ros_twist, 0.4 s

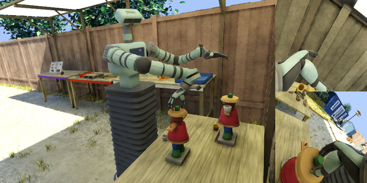R 458 -200 330, 0 0 -100, -72 -70 0, 46, tips 13 10 104, 18 68 105, 3 68 106. L 575 223 554, 33 -91 -26, -94 -34 -1, 81, tips 13 28 93, 18 -106 96, 3 -106 94. Base. Camera 846 -1110 728, -56 78 -28, 82 56 -8

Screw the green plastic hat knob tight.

right_twist: {linear: {x: 0.000, y: -0.002, z: 0.001}, angular: {x: 0.00, y: 0.00, z: 0.00}}
right_gripper: {position: 0.040}
right_thumb: {thumb_x: -0.001, thumb_y: 0.010, thumb_z: 0.000}
right_index: {index_x: 0.000, index_y: -0.009, index_z: 0.000}
right_middle: {middle_x: 0.000, middle_y: -0.010, middle_z: -0.003}
left_twist: {linear: {x: 0.000, y: 0.000, z: 0.000}, angular: {x: 0.00, y: 0.00, z: 0.00}}
left_gripper: {position: 0.081}
left_thumb: {thumb_x: 0.000, thumb_y: 0.000, thumb_z: 0.000}
left_index: {index_x: 0.000, index_y: 0.000, index_z: 0.000}
left_middle: {middle_x: 0.000, middle_y: 0.000, middle_z: 0.000}
cmd_vel: {linear: {x: 0.000, y: 0.000}, angular: {z: 0.000}}
